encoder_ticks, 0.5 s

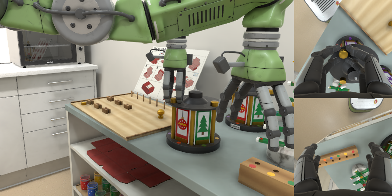R joints 18 -17 85 38 130 135 21, 483 -332 176, 0 0 -100, 0 100 0, 126, tips 18 -74 147, 18 74 147, -18 74 147, -18 -74 147. L joints -27 -10 80 33 46 -129 -52, 479 -7 155, -1 0 -100, 58 82 0, 12, tips 19 14 146, 18 -14 147, -18 -14 147, -18 14 147. Torso joints 821. Base. Camera 135 -702 353, 33 91 -25, 94 -34 1
2257,1853,3021,2478,3524,3582,2291,126,18,-74,147,18,74,147,-18,74,147,-18,-74,147,1738,1936,2954,2419,2574,583,1460,12,19,14,146,18,-14,147,-18,-14,147,-18,14,147,821,0,0,2048

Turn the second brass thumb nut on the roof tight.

2257,1854,3023,2477,3523,3584,2289,126,18,-74,147,18,74,147,-18,74,147,-18,-74,147,1739,1923,3017,2343,2545,630,2134,12,19,14,147,18,-14,147,-18,-14,147,-18,14,147,820,0,0,2048
